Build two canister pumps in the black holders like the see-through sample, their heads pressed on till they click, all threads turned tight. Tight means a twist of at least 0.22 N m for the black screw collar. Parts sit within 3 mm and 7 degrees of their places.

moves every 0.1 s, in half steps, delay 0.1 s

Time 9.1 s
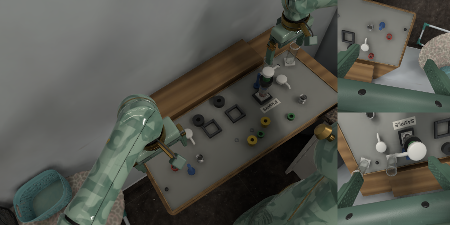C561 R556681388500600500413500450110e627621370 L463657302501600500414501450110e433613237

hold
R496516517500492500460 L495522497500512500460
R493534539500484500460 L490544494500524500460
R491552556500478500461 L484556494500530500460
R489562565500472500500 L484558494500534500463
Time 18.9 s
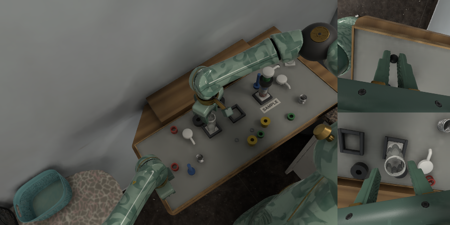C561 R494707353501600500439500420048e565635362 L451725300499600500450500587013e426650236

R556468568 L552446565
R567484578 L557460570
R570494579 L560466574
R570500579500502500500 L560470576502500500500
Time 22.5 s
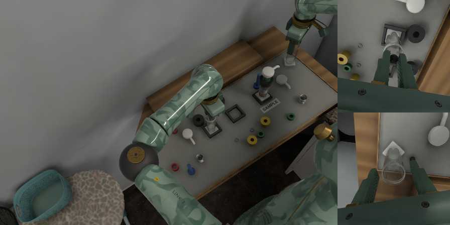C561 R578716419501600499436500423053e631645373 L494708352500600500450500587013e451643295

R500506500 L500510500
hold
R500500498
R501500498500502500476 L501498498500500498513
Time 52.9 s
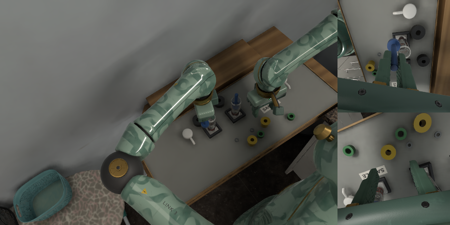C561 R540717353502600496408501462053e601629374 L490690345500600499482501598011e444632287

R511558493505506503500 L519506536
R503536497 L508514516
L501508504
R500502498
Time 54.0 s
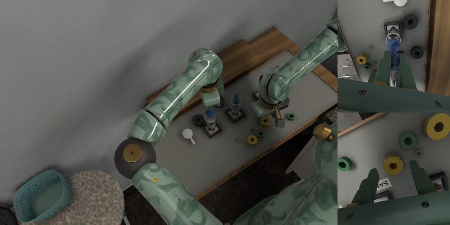C561 R542728352501600498406500465053e601637375 L494691353501600499482501598011e451633294

hold
hold
R503502497 L501510498
R503504497 L501522496502500501500
R503504497 L501536498
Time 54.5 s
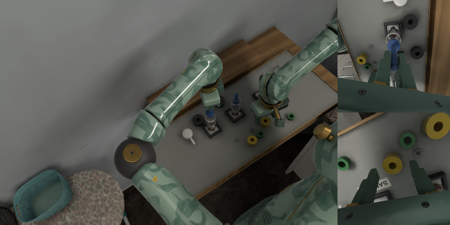C561 R542728352501600499406500465053e601637375 L494692352501600499482501598011e451634294

R503506497 L501544498
R501510498 L500548498
R500512500 L500546500
R500512500 L500538500
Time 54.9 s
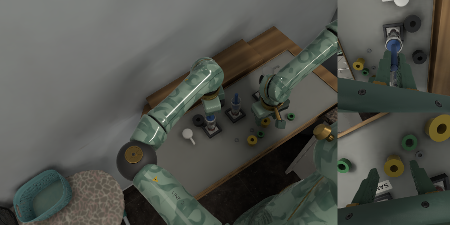C561 R543730352501600498406500465053e601638376 L494701352500600500482500598011e450639294

R502508500 L501528498
R502504500 L501516498
R502502500 L500506500
L500502500
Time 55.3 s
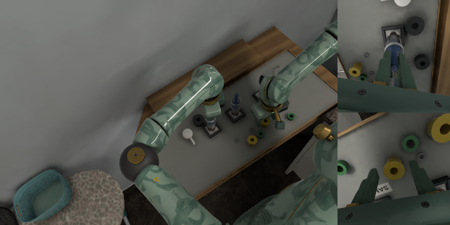C561 R543732352501600498406500465053e601639376 L494708352500600500482500598011e450644295

R500500500
hold
R500500498502500500460 L500498498500500500513
R500500498502500500460
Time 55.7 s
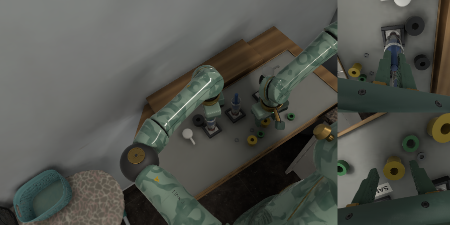C561 R543732352501600498406500465053e600639376 L494708352500600500482500598011e450644295

R500498500500500500460
R502498500500500500490 L502498500
R502494500500500500490 L502494500
R500474498500500500490 L502472500
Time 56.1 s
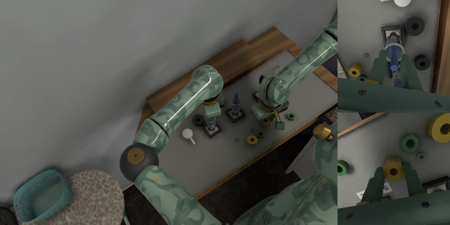C561 R543732352501600499406500465033e600639376 L494708352500600500482500598024e450644295

R498448499 L498448499
R496426501 L490444494500496500500
R493410504 L479458489500492500540
R487404505 L451488479498484500500
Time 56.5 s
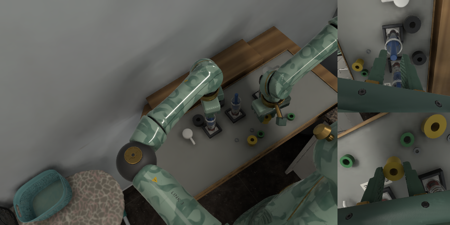C561 R542719352501600499406500465033e603629374 L493698352500600500480500598024e449637292

R478406512 L429512472498478499500
R466412519 L433522471500480498500
R454418524 L451518477500486500500
R444432533 L475510490498492500500
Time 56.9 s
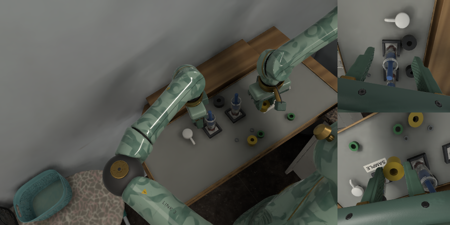C561 R537702355501600499406501465033e603620372 L481700347501600500468500595064e442638285

R436448539 L493502498
R432462542 L500500500
R436474539500500502500
R453496526
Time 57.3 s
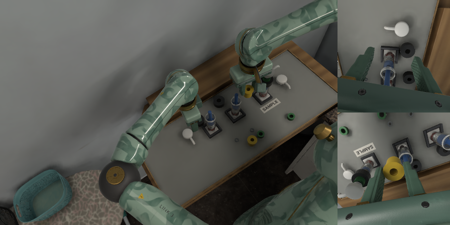C561 R524689363502600499406501465033e593616369 L477701346501600499465501594064e441639283

R475514515
R491514506
hold
hold
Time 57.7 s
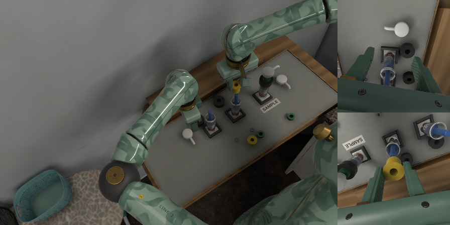C561 R517690367501600499406500465033e587618368 L477701346501600499465501594064e441639283

hold
R505514495
R506528490
R504524493
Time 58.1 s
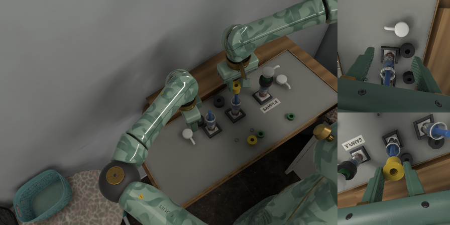C561 R517693366501600499406500465033e587620369 L477701346501600499465501594064e441639283

R503516497
R501526498
R500542498
R500540500
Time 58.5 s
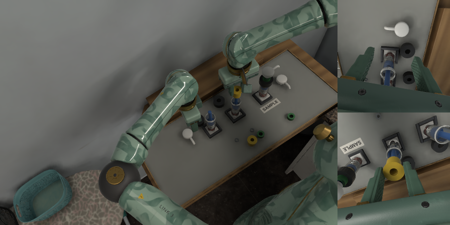C561 R518699366501600499406500465033e587623370 L477701346501600499465501594064e441639283

R500528500500498500500
R502522500500484500500
R502522500500468500500
R500518500500462500500
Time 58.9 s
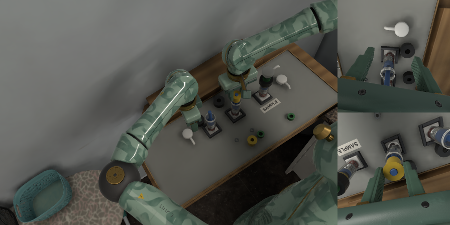C561 R517705366501600499410500457033e586628371 L477701346501600499465501594064e441639283

R502518500502462500500
R502520500502462500500
R502522501500460500500
R502522501500460500500
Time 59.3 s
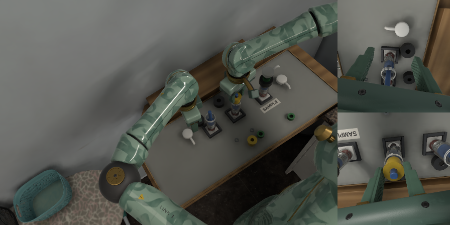C561 R517706366501600500423500437033e586630372 L477701345501600499465501594064e441639283

R502524501500460500500
R502524501500460498500
R500514500500460500500
R502506500502460500500
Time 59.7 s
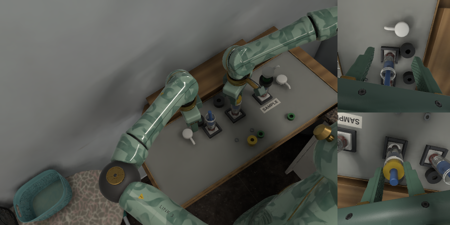C561 R517710366501600498448499415033e587636373 L477701346501600499465501594064e441639283

R504510501502460500500
R502514501500460500500
R503516503500458500500
R503518503500458500500
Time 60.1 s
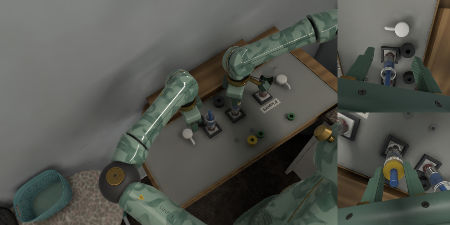C561 R517710365500600499471499404033e588638373 L477701345501600499465501594064e441639283

R503518503500462500514
R505518503501476498500
hold
hold
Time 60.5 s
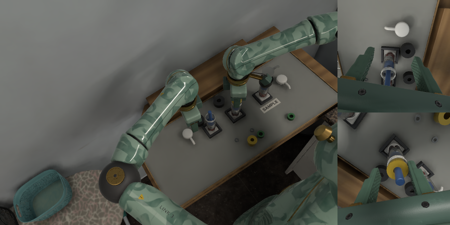C561 R517711366500600498495498400047e588641373 L477701345501600499465501594064e441639283

R502512500 L496500499
R502488501 L481500490500496500500
R502458500 L461500477500490500500
R502428491 L441498463500486500500
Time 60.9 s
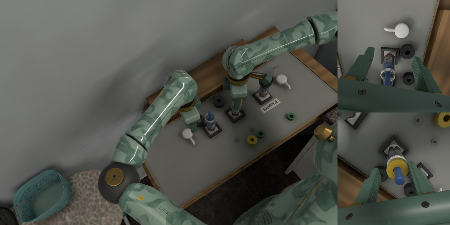C561 R518709366501600498496498400047e588638373 L474701344501600499463501593064e438639280

R507420480502498501506 L429496454500482500500
R517448452 L424498453500482500500
R527486425500498500500 L428500458500482500500
R531518412 L442500465500486500500
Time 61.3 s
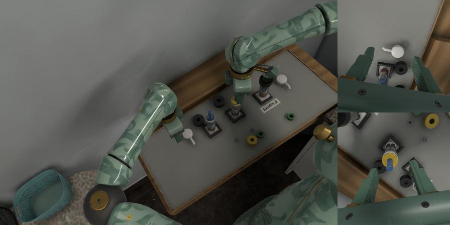C561 R519696361500600500497500400053e591631373 L461701336501600499452501588064e433639269

R531538410498498499500 L459498475500492502500
R527560419 L481498488499496502500
R524576432498498499500 L495500497
R519590452500496498500 L500500500500500500500
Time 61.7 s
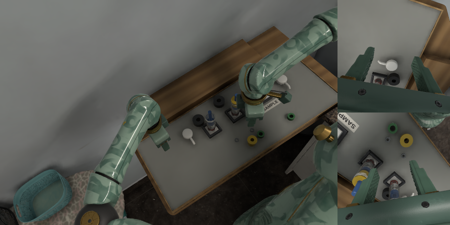C561 R526704342500600499498499400053e590632373 L451701330500600499446501584064e430640262

R511594470
R504582484
R502560493
R503530497
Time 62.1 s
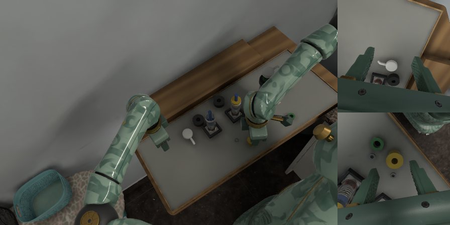C561 R528725335501600499500499400053e585646373 L451701330500600499446501584064e430640261

R502508500
hold
hold
R498504499
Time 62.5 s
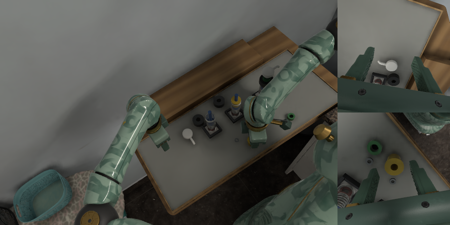C561 R529728334501600499500499400053e585647373 L451701330500600499446501584064e430640261

R495508497
R498516499
R500520500
R500516500
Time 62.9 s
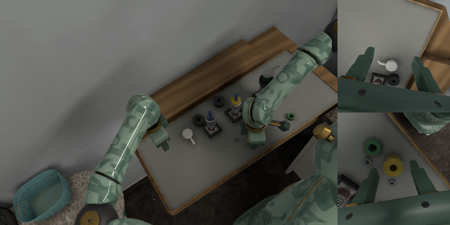C561 R528730334501600499500499400053e584648372 L451701330500600499446501584064e430640261

R500508500
hold
hold
R502498500500500500460
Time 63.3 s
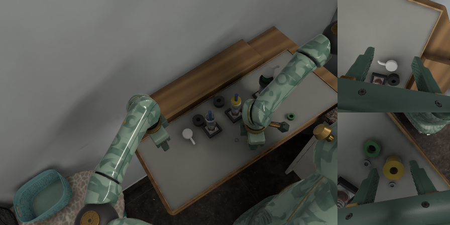C561 R528732334501600499500499400053e584650372 L451701330500600499446501584064e430640261

R502500500500500500460
R500500500500500500460
R500500498500500500490
R500496498500500500490
R500472500500500502490
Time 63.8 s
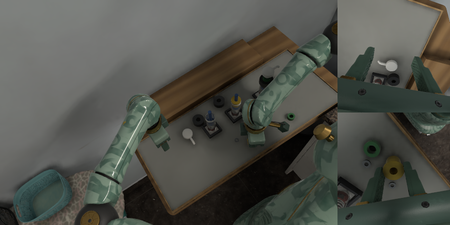C561 R528732334501600499500499400033e584650372 L451701331500600499446501584064e430640261

R496442501
R489420505
R478408510
R465406515
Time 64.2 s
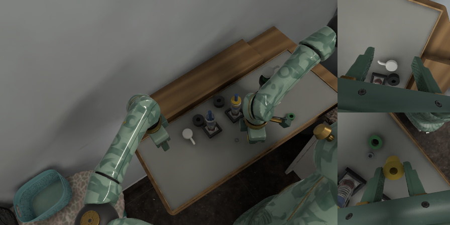C561 R527721335500600499500499400033e585642372 L451701331500600499446501584064e430640261

R452412522
R439422528
R430432532
R424440536
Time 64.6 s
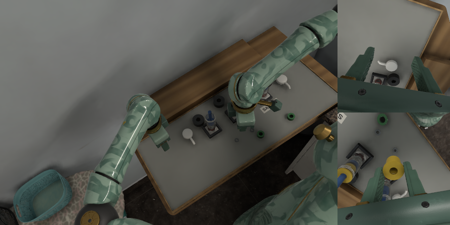C561 R516702340501600499500499400033e581630369 L451701330500600499446501584064e430640261

R421446537
R422456536
R430466534500500502500
R451488525
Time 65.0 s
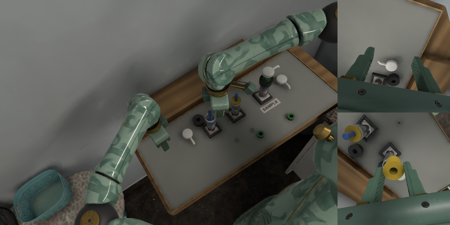C561 R499690348501600499500499400033e569627363 L451701331500600499446501584064e430640262

R472510513
R489514507
hold
hold
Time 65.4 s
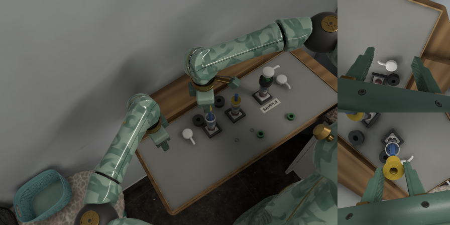C561 R491690352501600499500499400033e563629360 L451701331500600499446501584064e430640261

hold
hold
R506516499500500498500
R510530499501500498500
R508526500
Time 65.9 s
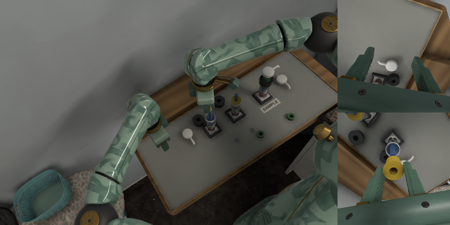C561 R492691351501600499500499400033e564630360 L451701330500600499446501584064e430640261

R502516500
R500526498
R500542498
R500540500
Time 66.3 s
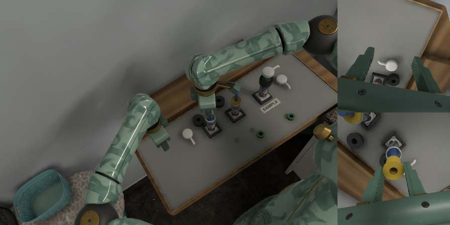C561 R493698351502600499500499400033e563635361 L451701330500600499446501584064e430640261

R500528500500496500500
R502522500500482500500
R502522500500470500500
R500520500500464502500
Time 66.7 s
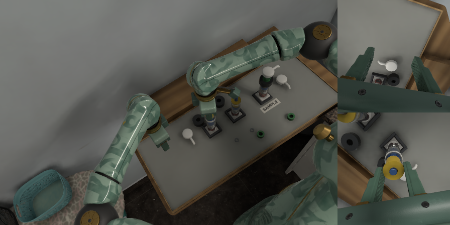C561 R493704351502600499506499400033e563638361 L451701330500600499446501584064e430640261

R500518500500462502500
R500520500500460500500
R500520500500460500500
R500520502500460500500
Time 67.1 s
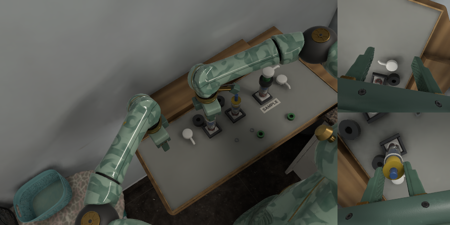C561 R493707351501600499534499406033e563642362 L451701330500600500446501584064e430640261

R500520502500462500500
R500520500500462500500
R500514500500460500500
R502506500500462500500
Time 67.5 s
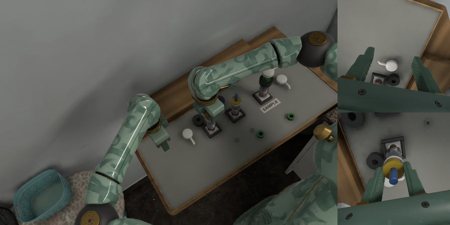C561 R492710352501600499560499420033e563646362 L451701331500600499446501584064e430640261

R500510500500462502500
R500514500500460502500
R500516500500460500500
R500518502500460500500
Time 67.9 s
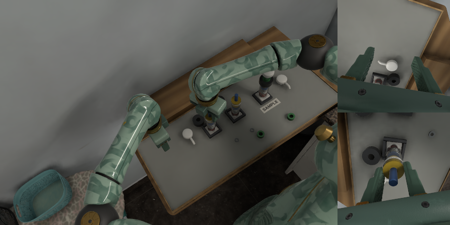C561 R493711351501600499582499443033e564650362 L451701330500600500446501584064e430640261

R499520502500462500514
R499522502500474500500
hold
hold
